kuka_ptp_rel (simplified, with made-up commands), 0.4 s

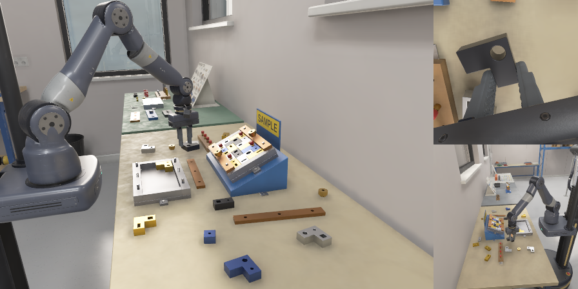R joints -29 47 82 0 50 101, 488 240 55, 0 1 -100, -95 -31 -1, 27. Torso joints 537. Base. Camera 320 -981 457, 22 92 -32, 97 -25 -3

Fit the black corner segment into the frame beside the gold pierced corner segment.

PTP_REL {A1 2.94, A2 -7.08, A3 7.40, A4 0.08, A5 -0.10, A6 -37.62}
GRIP(0.0)
